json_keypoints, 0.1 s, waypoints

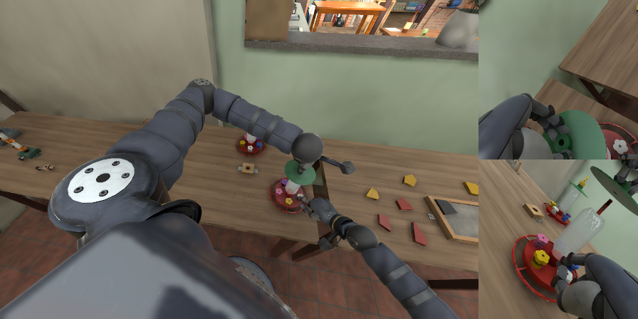R 475 -7 844, 12 23 -97, 46 85 26, 0, tips 33 78 94, 29 110 122, 5 40 64, -10 38 58, -22 37 54. L 510 97 1028, 0 0 -100, -99 -15 0, 18, tips 15 -28 124, 24 -61 125, 6 -62 125, -10 -43 56, -22 -42 51. Base. Head 41 52. Camera 108 48 1505, 46 41 -79, 66 -75 0
{"right": {"points": [460.7, -34.3, 959.6, 470.7, -15.0, 841.2, 479.9, 1.9, 846.4], "thumb": [32.9, 78.0, 94.0], "index": [28.8, 109.8, 121.5], "middle": [5.2, 39.9, 63.9], "ring": [-10.0, 37.9, 58.4], "little": [-22.2, 37.3, 54.4]}, "left": {"points": [510.2, 96.5, 1147.7, 490.9, 93.8, 1027.8, 528.7, 99.5, 1027.7], "thumb": [15.3, -28.0, 124.2], "index": [23.8, -60.9, 125.3], "middle": [5.6, -61.6, 125.1], "ring": [-9.7, -43.1, 55.8], "little": [-21.9, -41.8, 51.1]}, "base": [0.0, 0.0, 0.000], "head": [0.719, 0.906]}

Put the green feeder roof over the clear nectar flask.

{"right": {"points": [461.1, -33.2, 959.4, 471.1, -13.9, 841.0, 480.4, 3.0, 846.2], "thumb": [33.1, 78.1, 94.3], "index": [29.0, 109.2, 121.5], "middle": [5.2, 39.9, 63.8], "ring": [-10.0, 37.9, 58.3], "little": [-21.6, 37.3, 54.9]}, "left": {"points": [511.1, 94.5, 1147.5, 499.8, 92.5, 1027.4, 522.8, 95.9, 1027.5], "thumb": [17.0, -39.9, 121.3], "index": [23.0, -54.0, 123.5], "middle": [6.3, -59.0, 124.1], "ring": [-9.8, -43.4, 55.6], "little": [-21.6, -41.8, 51.1]}, "base": [-0.1, 0.0, 0.001], "head": [0.717, 0.906]}
